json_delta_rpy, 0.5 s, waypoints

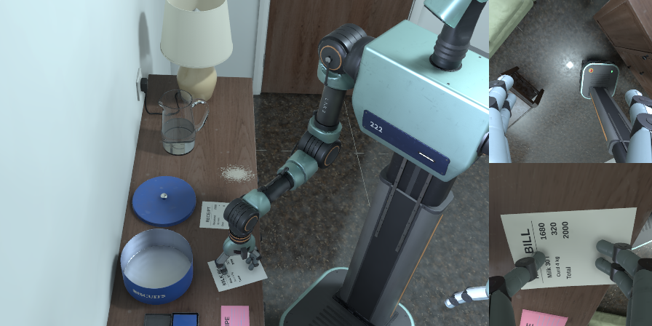R 403 -234 817, 0 0 -100, -90 43 1, 59, tips 0 -39 146, 12 38 147, -12 38 147. L 411 363 1284, 0 0 -100, 0 -100 0, 126, tips 0 75 145, 12 -74 147, -12 -74 147. Camera 1075 334 2149, -53 -45 -72, -69 72 6

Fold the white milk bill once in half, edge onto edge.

{"right": {"position": {"x": -0.9, "y": -33.7, "z": -0.6}, "rotation": {"roll": 0.0, "pitch": -0.3, "yaw": 4.3}, "thumb": {"thumb_x": 0.0, "thumb_y": 0.1, "thumb_z": 0.7}, "index": {"index_x": 0.0, "index_y": -0.2, "index_z": 0.2}, "middle": {"middle_x": 0.0, "middle_y": -0.4, "middle_z": 0.3}}, "left": {"position": {"x": 0.0, "y": -0.9, "z": 0.3}, "rotation": {"roll": 0.1, "pitch": -0.1, "yaw": 0.0}}}
